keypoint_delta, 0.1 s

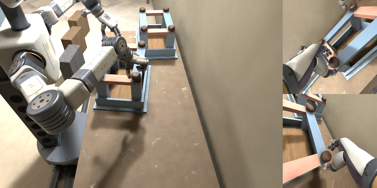R -31 582 684, 0 100 0, 77 0 63, 59, tips 16 10 124, 24 83 125, 6 83 125, -10 40 66, -21 39 59. L -182 582 993, 0 100 0, -95 0 30, 59, tips 15 -10 124, 24 -83 125, 6 -84 125, -10 -41 66, -22 -39 59. Camera 821, -1 73 68, 100 1 0

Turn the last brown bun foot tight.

R499514500503500503496500497t500500500i500500500m500500500r500500500l500500500 L499514499496500501504500499t500500500i500500500m500500500r500500500l500500500
